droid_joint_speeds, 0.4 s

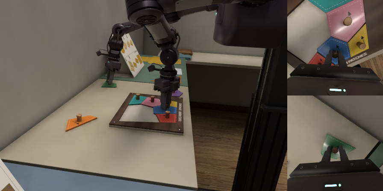R joints 72 34 -93 45 -60 4 65, 634 -311 24, 15 12 -98, 60 -80 0, 25. L joints 78 9 -113 107 -69 -19 150, 298 -9 32, 0 0 -100, -60 -80 0, 17. Torso joints 804. Base. Camera 266 876 384, 13 -93 -33, -99 -16 5

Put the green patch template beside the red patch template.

[0.00, 0.00, 0.00, 0.00, 0.00, 0.00, 0.00, 1.00, 0.00, 0.00, 0.00, 0.00, -0.01, 0.00, 0.01, 0.71, 0.000, 0.000, 0.000, 0.000]
